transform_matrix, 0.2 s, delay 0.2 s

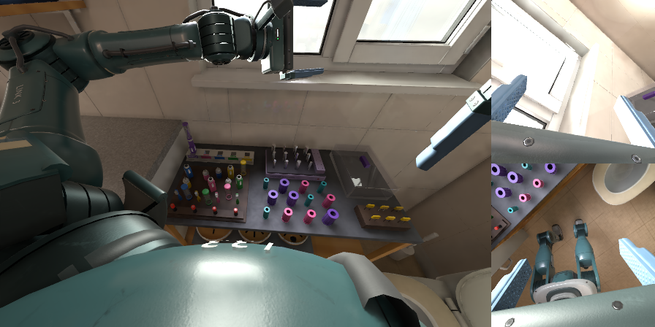R 328 -129 468, 0 0 -100, 0 -100 0, 110. L 532 138 534, 78 -62 -5, -30 -31 -90, 110. Base. Head 32 47. Camera 97 42 604, 58 36 -73, 53 -85 0
right matrix: 1.000 0.000 0.000 0.328 0.000 -1.000 0.000 -0.129 0.000 0.000 -1.000 0.468; gripper: 0.110
left matrix: -0.545 -0.304 0.781 0.532 -0.717 -0.315 -0.622 0.138 0.435 -0.899 -0.046 0.534; gripper: 0.110
base: 0.000 0.000 0.000
head: 0.558 0.816

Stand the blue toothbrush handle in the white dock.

left matrix: 0.328 -0.497 0.803 0.519 -0.454 -0.829 -0.327 0.216 0.828 -0.257 -0.498 0.408
